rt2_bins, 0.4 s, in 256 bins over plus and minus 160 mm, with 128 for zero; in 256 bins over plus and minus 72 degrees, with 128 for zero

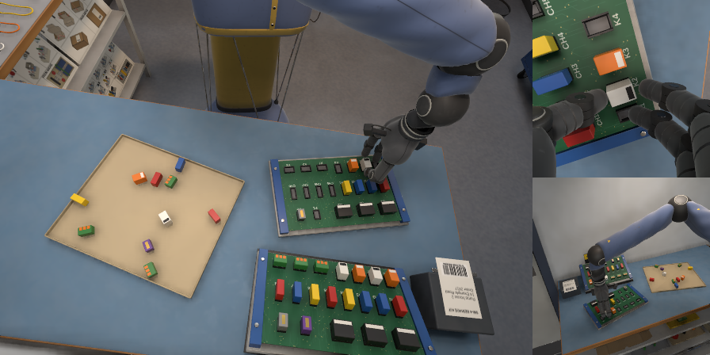R 682 255 55, -11 0 -99, -93 36 10, 27, tips 0 -26 176, 15 28 179, -15 19 176. Camera 986 -111 657, -42 13 -90, 12 99 9

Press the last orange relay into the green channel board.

0 128 128 132 128 128 128 206 128 128 128 128 127 127 128 130 129
